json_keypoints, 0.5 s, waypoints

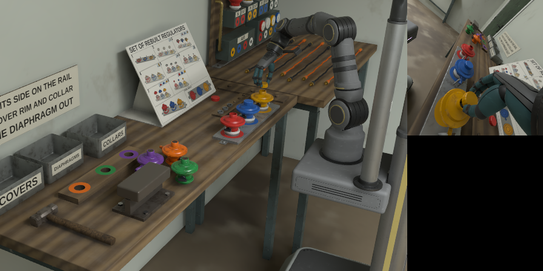R 407 -144 115, 0 0 -100, 46 89 0, 26, tips 13 20 104, 20 58 105, 5 59 105. Base. Camera -254 1806 850, 38 -82 -42, -90 -43 4
{"arm": {"points": [407.3, -144.0, 234.9, 396.7, -165.0, 115.0, 417.9, -123.9, 114.9], "thumb": [13.0, 19.8, 104.2], "index": [20.1, 58.0, 105.4], "middle": [5.3, 59.2, 105.2]}, "base": [0.0, 0.0, 0.000]}

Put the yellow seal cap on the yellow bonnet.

{"arm": {"points": [407.5, -145.0, 222.2, 400.4, -159.5, 102.3, 414.7, -131.6, 102.2], "thumb": [14.9, 39.6, 97.7], "index": [18.7, 47.6, 102.8], "middle": [5.0, 48.5, 101.8]}, "base": [-0.2, 0.0, 0.000]}
